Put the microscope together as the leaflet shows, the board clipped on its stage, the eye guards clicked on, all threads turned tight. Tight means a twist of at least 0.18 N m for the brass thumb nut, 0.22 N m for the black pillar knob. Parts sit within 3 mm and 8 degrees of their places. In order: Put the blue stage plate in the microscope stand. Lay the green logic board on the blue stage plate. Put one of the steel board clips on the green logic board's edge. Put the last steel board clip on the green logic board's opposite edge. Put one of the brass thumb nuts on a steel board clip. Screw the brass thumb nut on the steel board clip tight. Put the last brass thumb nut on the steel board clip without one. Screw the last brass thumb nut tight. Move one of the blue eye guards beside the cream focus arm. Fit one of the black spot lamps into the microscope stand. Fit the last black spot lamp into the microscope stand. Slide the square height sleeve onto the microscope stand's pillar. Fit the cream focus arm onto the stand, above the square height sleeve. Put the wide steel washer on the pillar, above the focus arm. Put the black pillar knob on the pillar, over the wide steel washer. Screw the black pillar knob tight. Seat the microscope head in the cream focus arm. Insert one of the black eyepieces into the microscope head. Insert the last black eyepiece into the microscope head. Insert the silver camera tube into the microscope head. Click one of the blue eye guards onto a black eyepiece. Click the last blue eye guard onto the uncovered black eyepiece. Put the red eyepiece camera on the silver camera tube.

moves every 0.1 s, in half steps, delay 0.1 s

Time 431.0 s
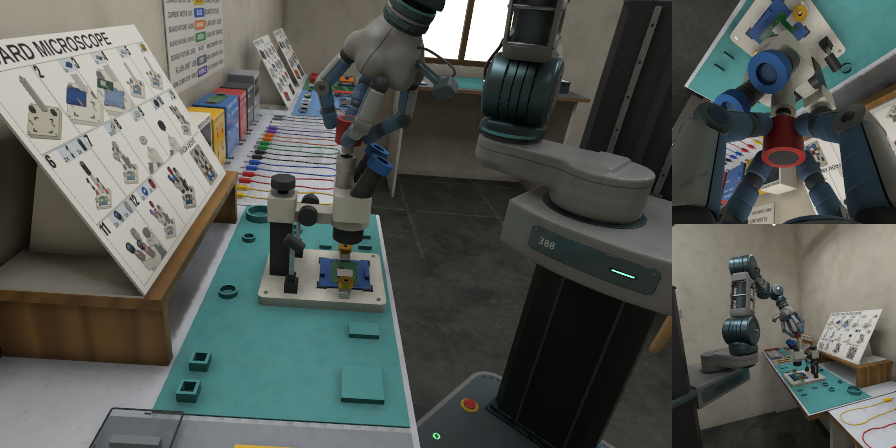C526 R511540413469590530405469496037t500471657i528500657m500528657r472500657e577464438

R498506499i482498492r518498492
R500506500498500499500i482498492r518498492
R500508500i482498492r518498492
R500506500i482498492r518498492
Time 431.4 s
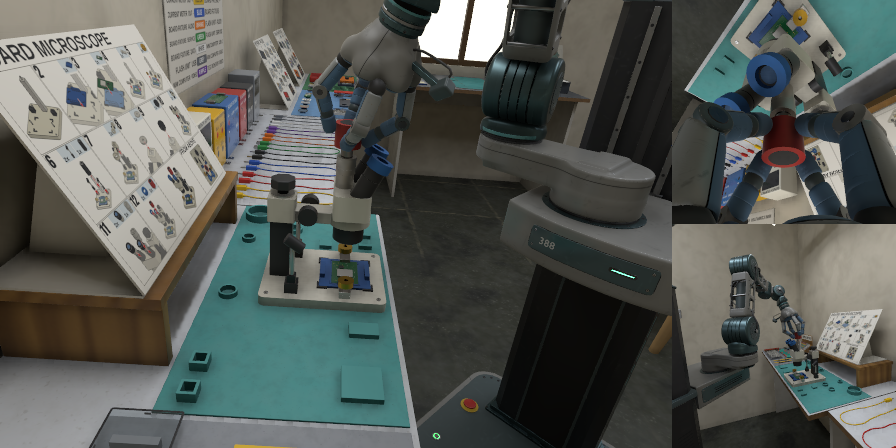C526 R511542414470591529405470497037t500471657i528500657m500528657r472500657e577464438

Ri482498492r518498492
Ri482498492r518498492
Ri482497492r518497492
Ri482497492r518497492
R500506500i482497492r518497492
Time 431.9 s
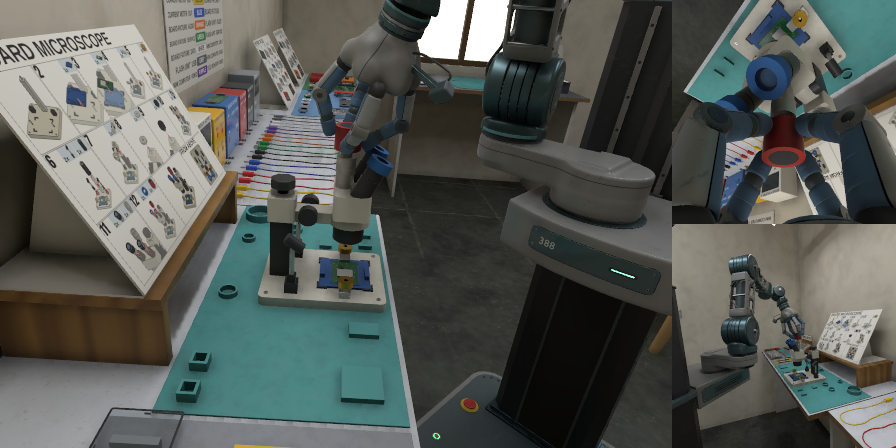C526 R511542413470591529405470497037t500471657i528500657m500528657r472500657e577464438

R500516500i482497492r518497492
R500518500i482497492r518497492
Ri482497492r518497492
Ri482497492r518497492
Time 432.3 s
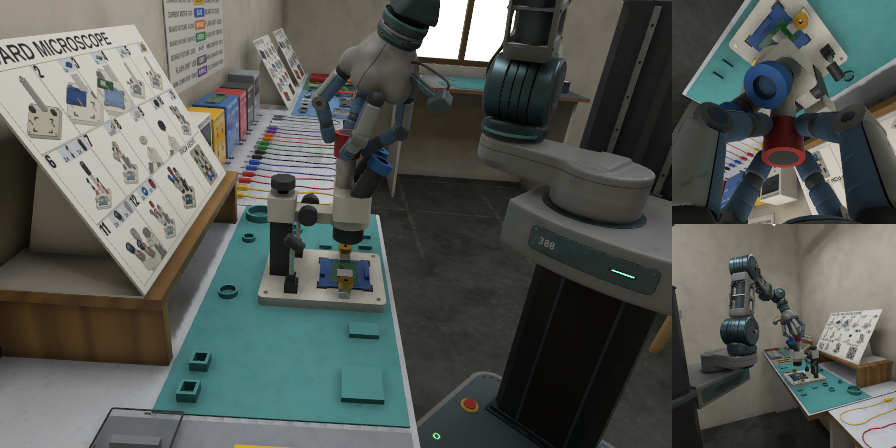C526 R511545413470591529405470497037t500472657i527500657m500528657r472500657e577465438

R500502500i482497492r518497492
Ri482497492r518497492
Rt500505498i491498497m500492497r509498497
Rt500499500i501500500m500499500r500500501
Rt500498500i502500500m500502500r498500500
Rt500497500i503500500m500503500r498500500
hold
Rt500499500
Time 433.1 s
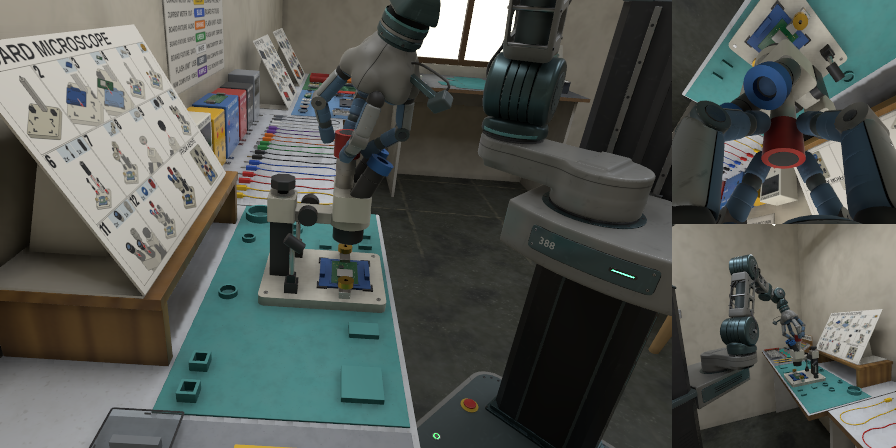C526 R511545413470591529405470497044t500468657i531500658m500531657r469500658e577465438

Rt500501500i502500500m500501500r498500500
Rt500500501m500501500
R505488496m500502500
R511472490t500499501i501500500
R515454486t500499500
R517440482
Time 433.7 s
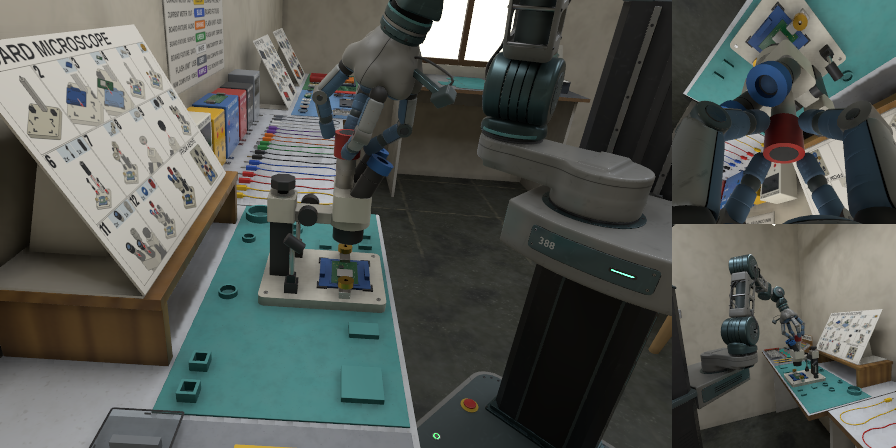C526 R513540412470591529405470496046t500468658i533500658m500533657r467500658e577464438

R517440482496500495500
R513454486487500483500
R505466496479500476500
R497470501477500475500
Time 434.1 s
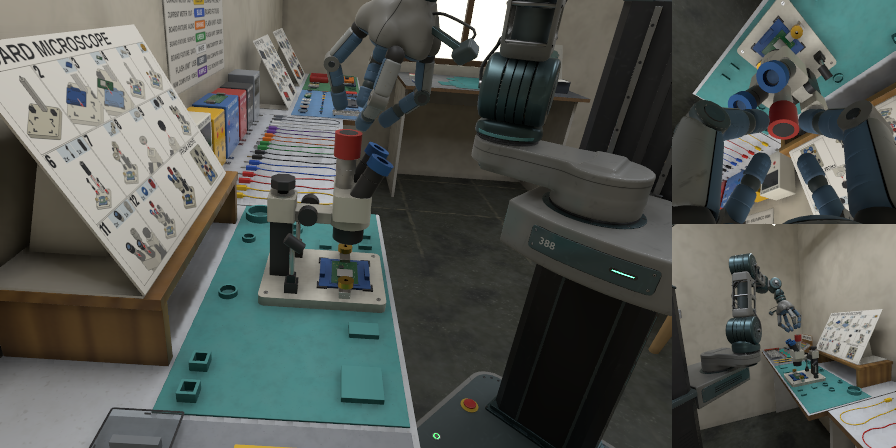C526 R516529409479596520402479498047t500467657i533500658m500533657r467500658e577463439

R495472504482500480500
R495478504486500487500
R497486505492500493500
R500492504
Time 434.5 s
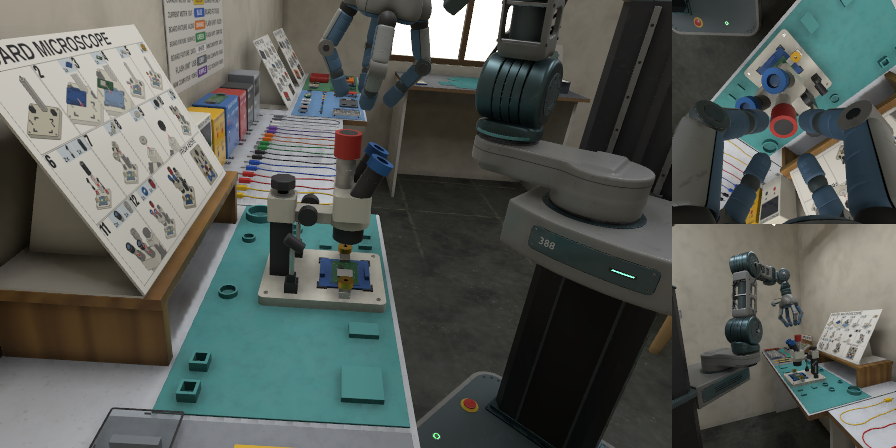C526 R516525409489599510401489500047t500467657i533500658m500533657r467500658e576463441

hold
hold
R500500500500502500500
hold
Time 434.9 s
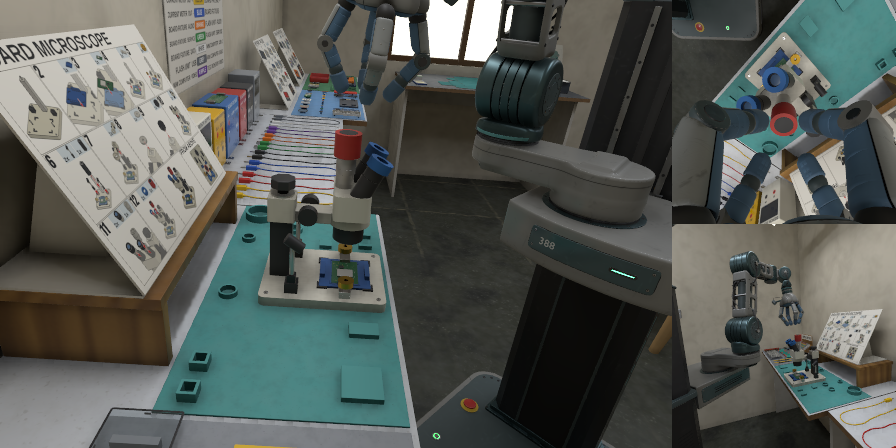C526 R516524410490599509401490500047t500467657i533500658m500533657r467500658e576463441

hold
hold
hold
hold
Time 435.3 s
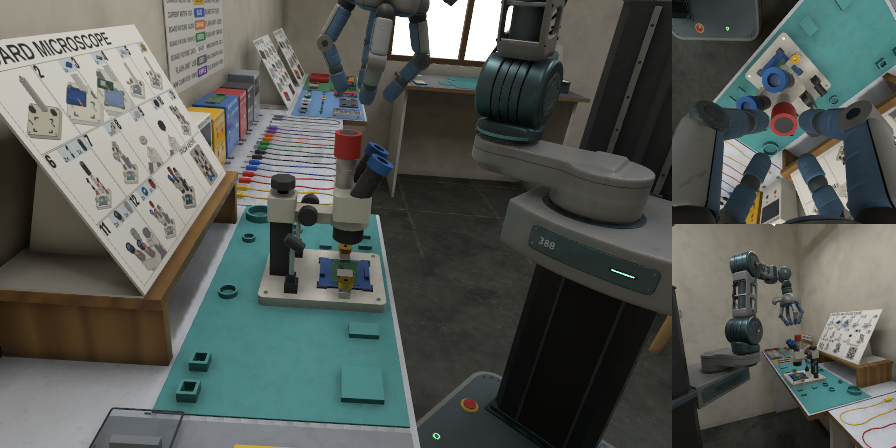C526 R515524409490599509401490501047t500467657i533500658m500533657r467500658e576463441

hold
hold
hold
hold
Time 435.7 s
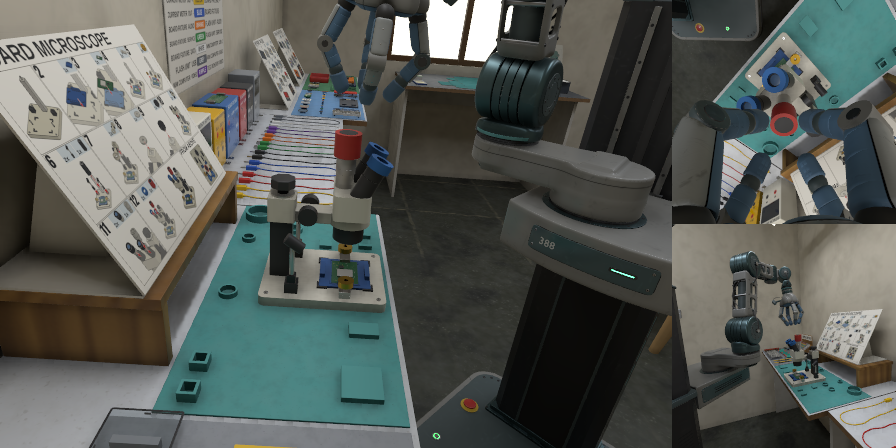C526 R515524409490599509401490501047t500467657i533500658m500533657r467500658e576463441

hold
hold
hold
hold
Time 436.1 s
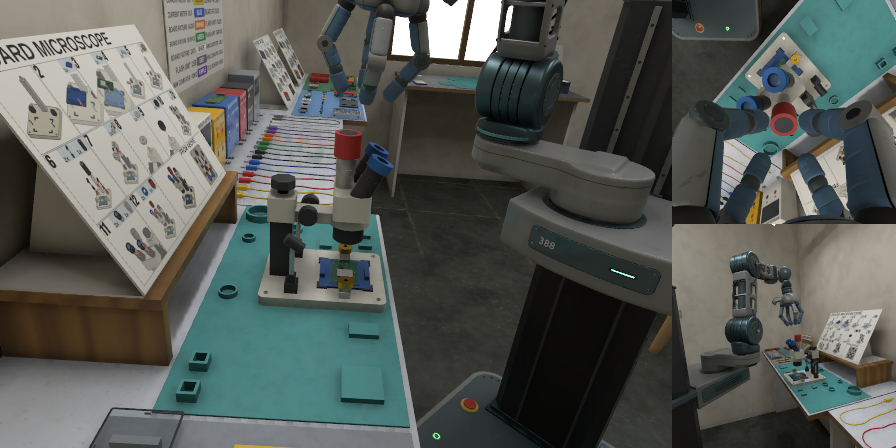C526 R515524409490599509401490501047t500467657i533500658m500533657r467500658e576463441

done
